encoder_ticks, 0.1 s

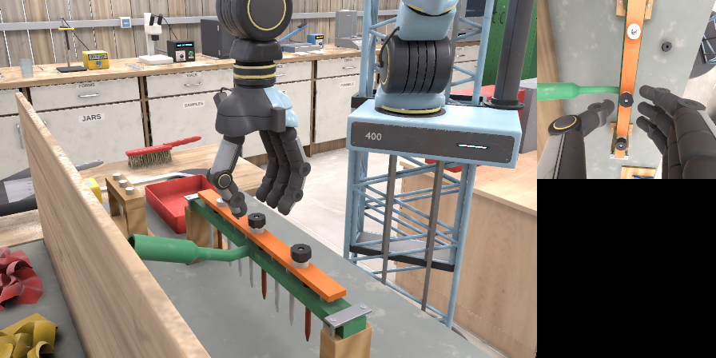R joints -22 28 -46 117 27 46 172, 597 -147 202, 0 0 -100, -85 53 0, 38, tips 0 -32 176, 30 29 178, 0 29 178, -30 30 178. Torso joints 523. Camera 1210 144 495, -85 -38 -36, -40 92 -1
1796,2363,1528,3384,2361,2570,4002,38,0,-32,176,30,29,178,0,29,178,-30,30,178,523

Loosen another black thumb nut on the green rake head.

1778,2395,1499,3390,2413,2563,3956,38,0,-32,176,30,29,178,0,29,178,-30,30,178,523
